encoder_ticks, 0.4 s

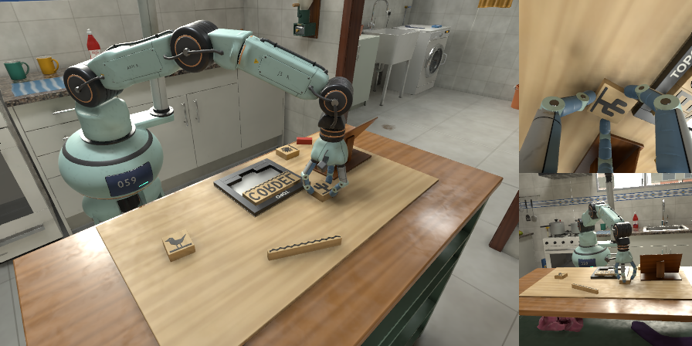R joints -31 60 45 -4 68 -144, 570 353 37, 0 0 -100, -100 7 0, 52, tips 0 -25 146, 35 19 147, -33 18 147. Torso joints 269. Base. Camera 954 -209 496, -65 55 -53, 66 75 -2
1697,2731,2562,1998,2818,411,52,0,-25,146,35,19,147,-33,18,147,269,0,0,2048

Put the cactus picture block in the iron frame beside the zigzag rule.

1695,2701,2572,1998,2838,462,37,0,-22,145,28,16,145,-26,15,146,269,0,0,2048
